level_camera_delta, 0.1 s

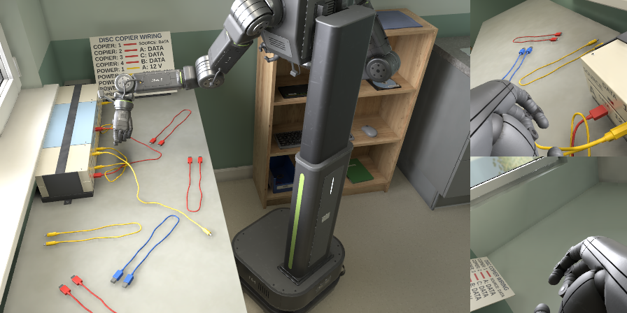R 113 721 1601, -75 49 44, -54 -84 2, 13, tips 14 21 90, 14 58 91, 5 36 63, -9 34 56, -18 33 50. L -412 856 1175, -30 95 -8, -25 0 97, 13, tips 14 -22 91, 14 -58 91, 5 -37 62, -9 -34 56, -18 -33 50. Base. Camera 1783, 0 62 79, 100 -1 0

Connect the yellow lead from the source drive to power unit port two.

R500500500500500500501i500500500m500500500r500500500l501500499 L499499500500501500501t500501500i500500500m500500499r500500500l500500500 B500500500
